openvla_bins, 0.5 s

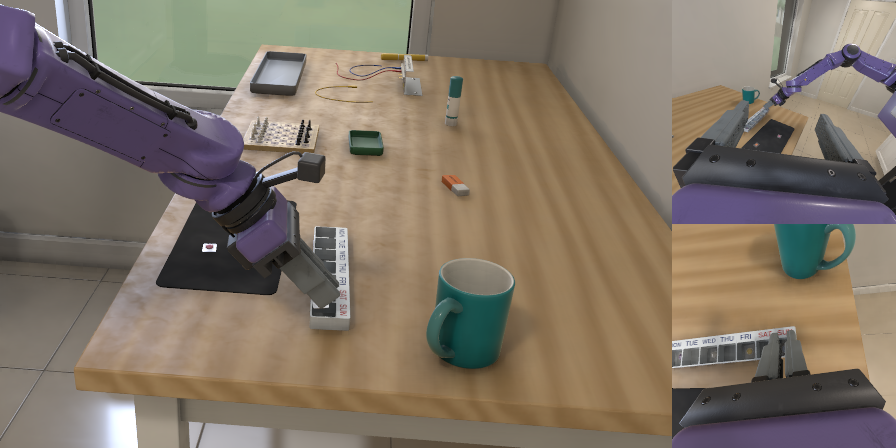R -14 74 860, 61 69 39, 5 45 -89, 10. L -226 -358 1118, 34 50 -80, -94 13 -32, 94. Camera 499, 6 -89 -45

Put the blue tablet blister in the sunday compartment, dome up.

129 131 130 128 129 129 23 128 128 128 128 128 128 255
